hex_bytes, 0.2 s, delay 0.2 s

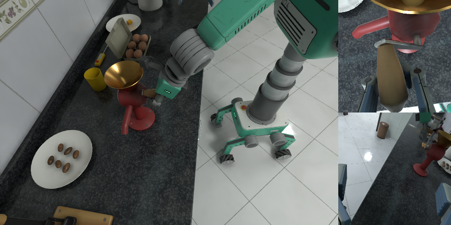R 81 378 784, -1 30 -95, -99 -16 -3, 116. L -84 444 345, -52 85 8, 15 0 99, 0. Camera 638, -7 83 56, 100 8 0

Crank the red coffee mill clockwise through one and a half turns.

7F87FF7ED7FF8008000007FF87E803800800800FFF
